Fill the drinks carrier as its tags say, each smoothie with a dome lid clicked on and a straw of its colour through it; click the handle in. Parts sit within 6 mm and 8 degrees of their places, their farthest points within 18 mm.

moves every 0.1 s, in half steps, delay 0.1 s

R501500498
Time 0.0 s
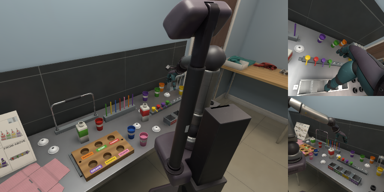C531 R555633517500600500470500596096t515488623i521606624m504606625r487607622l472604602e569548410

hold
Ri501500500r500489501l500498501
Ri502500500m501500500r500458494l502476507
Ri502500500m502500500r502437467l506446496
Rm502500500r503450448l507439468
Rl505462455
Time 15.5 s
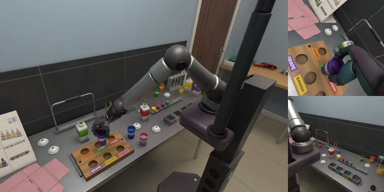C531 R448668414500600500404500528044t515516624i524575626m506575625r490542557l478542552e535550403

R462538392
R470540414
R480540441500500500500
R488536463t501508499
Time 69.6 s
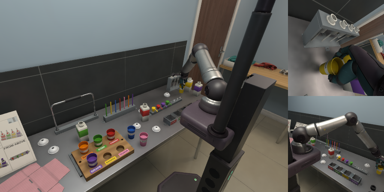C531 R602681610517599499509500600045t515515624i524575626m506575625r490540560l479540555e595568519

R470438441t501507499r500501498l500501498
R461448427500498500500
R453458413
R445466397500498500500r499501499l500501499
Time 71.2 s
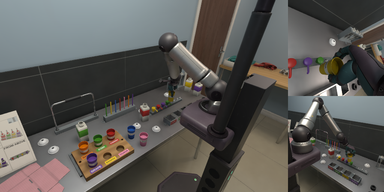C531 R562667539517599501495500600045t515515624i524575626m506575625r490542558l478542552e532548461

R424494373500492500500e477492359
R425494374500492500500
R424494376500492500500
R422496375500490500500
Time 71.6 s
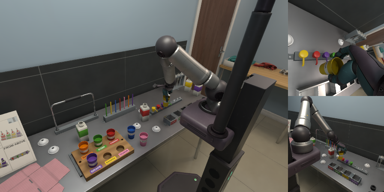C531 R549666519517598502491499600045t515515624i524575626m506575625r490542558l478542552e528547437

R420496378500490500500
R418496377499490502500
R417494378497492500500
R416494380497492500500
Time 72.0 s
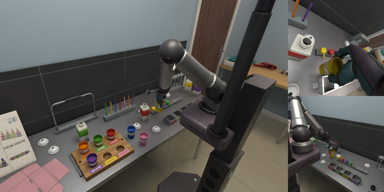C531 R535666499517599503486499599045t515515624i524575626m506575625r490542558l478542552e533546416

R415494381498492499500
R414494383500490500500e549492419
R412494382500490500500t499507499r500501499
R409494385500490500500
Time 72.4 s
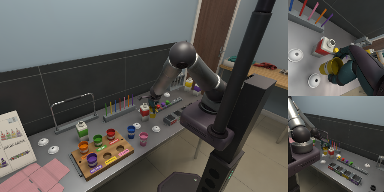C531 R520665480517598504481500598045t515515624i524575626m506575625r490542558l478542552e541544401

R408494386500492500500
R407494388499492502500
R407494388499492502500
R404494388499490502500
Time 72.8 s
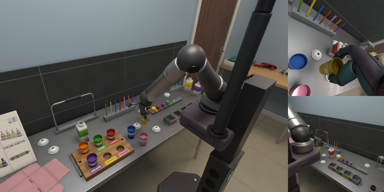C531 R505664461517598505476499597045t514515624i524575626m506575625r490543557l478542552e546545393

R404494388500490500500
R403494390500490500500
R403494390498492499500
R403494390497492500500
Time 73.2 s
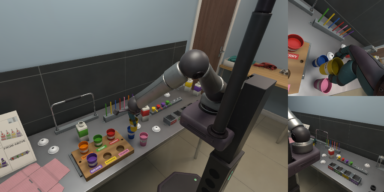C531 R488663443517598506471499596045t514515624i524575626m506575625r490543557l478542552e546549388

R405496394499492502500t501507499
R407500395499492502500
R412506402500494500500
R421512409
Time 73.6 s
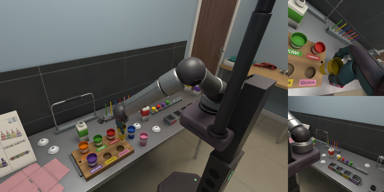C531 R472664426516598506467500594045t515515624i524575626m506575625r490543557l478542552e543555386

R431520422500498500500
R441528432
R450538444499498502500
R460546454
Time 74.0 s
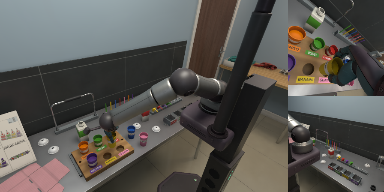C531 R461668414517598506466500594045t515515624i524575626m506575625r490543557l478542552e538565384

R472550468
R485548481
R493538492
R498522496
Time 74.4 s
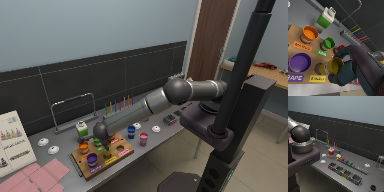C531 R457676410516598506466500594045t515515624i524575626m506575625r490543557l478542552e535574384

hold
hold
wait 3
R505498504
hold
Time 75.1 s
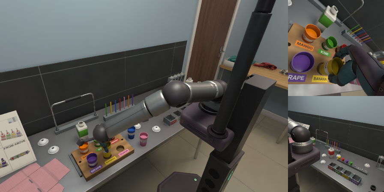C531 R457677410516599506466500594045t515515624i524575626m506575625r490543557l478542552e534575384

R505498504
hold
hold
R500508503
R499518504
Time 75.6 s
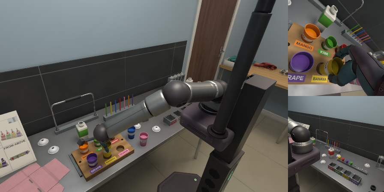C531 R458677410516599506466500594045t515515624i524575626m506575625r490543557l478542552e534575384

R501528506
R502530504t501507500
R503532502
R502530501
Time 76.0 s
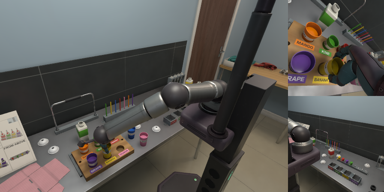C531 R457682411516598506466500594045t515515624i524575626m506575625r490543557l478542552e533578384

R502530501
R502524501
R503516500
hold
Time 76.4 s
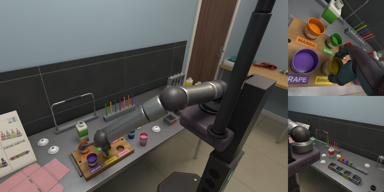C531 R457687411516598506466500594045t515515624i524575626m506575625r490543557l478542552e532581384

hold
hold
Rt500506500m500497500
R502496501t500502500i500499500m500499500
R502494501t500499500i500501500m500501500
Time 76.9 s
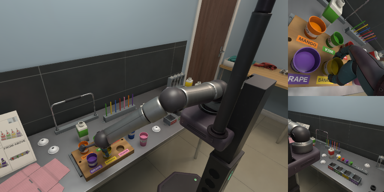C531 R457687411516599506466500594045t515514625i524574626m506575625r490543557l478542552e532582384

R502490501t500497500i500503500m500503500
R502478501t500495500i500505500m500505500
R506464502t500489500i500513500m500513500r500500502l500499502
R515450509t500493500m500511500r501497504l501498505
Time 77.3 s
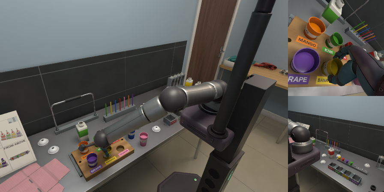C531 R457686411516599506466500594054t515510625i524579626m506579625r490543557l478542552e532580384

R528444516r500497504
R545446527500504500500r500499502l500500503
R560452536500510500500r500500502l500500502
R577462547500518500500r500500502
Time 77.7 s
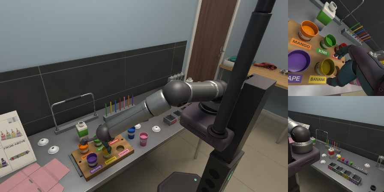C531 R462677413516599506467500594069t515504625i524589626m506589625r490540562l478540557e537570383

R592468558500526500500r500500502
R604478565500530500500r500500502l500500501
R613484569501534498500r500500502
R619490574501536498500r500500502
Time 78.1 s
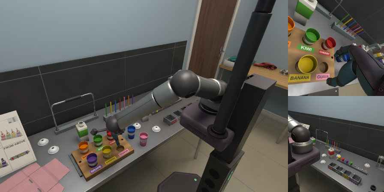C531 R476672422516599503480500598069t515504625i524589626m506589625r490540564l478540559e542560383

R621494573501536498500
R617500570500534500500
R610506567500532500500l501499501
R595514560501524498500
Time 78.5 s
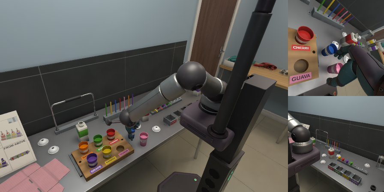C531 R495672434517599500499500600069t515504625i524589626m506589625r490540566l478540559e545554384

R578522550501516498500
R554528534
R535530520
R518522509
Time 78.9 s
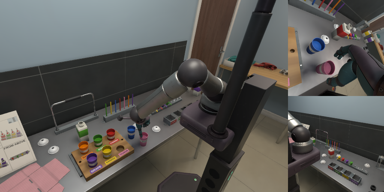C531 R508676441517598499508500600069t515504625i524589626m506589625r490540566l479539560e545555384

hold
hold
R502500501
hold
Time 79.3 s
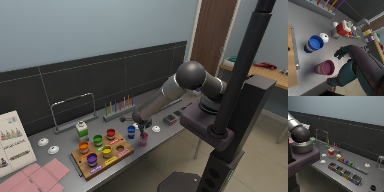C531 R509678442518598499509500600069t515504625i524589626m506589625r490540566l479539560e544556384

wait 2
R502516501
R503534502
R504550501
R504554501
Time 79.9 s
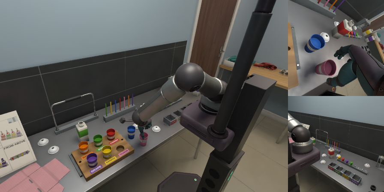C531 R509682442518598499509500600069t515504625i524589626m506589625r490540566l479539560e542559383

R503548500
R502538501
hold
hold
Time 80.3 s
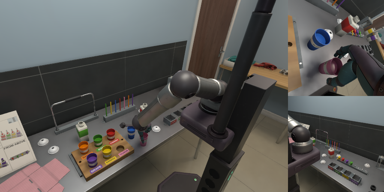C531 R509689442518598499509499600069t515504625i524589626m506589625r490540566l479539560e539565383

R502502501
hold
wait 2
Rt500504500i500496500m500495500
hold
